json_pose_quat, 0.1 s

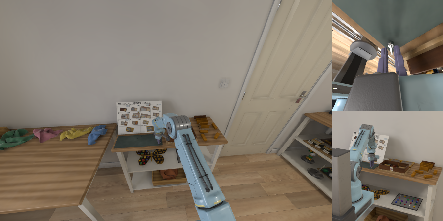R 684 170 834, 0 0 -100, 87 -48 0, 13. Base. Camera 30 176 1535, 85 -8 -52, -10 -100 0
{"arm": {"position": [0.684, 0.170, 0.834], "rotation": [0.001, 0.862, 0.507, -0.002], "gripper": 0.013}, "base": [0.000, 0.000, 0.000]}

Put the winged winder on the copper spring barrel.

{"arm": {"position": [0.686, 0.169, 0.830], "rotation": [0.001, 0.862, 0.507, -0.001]}}
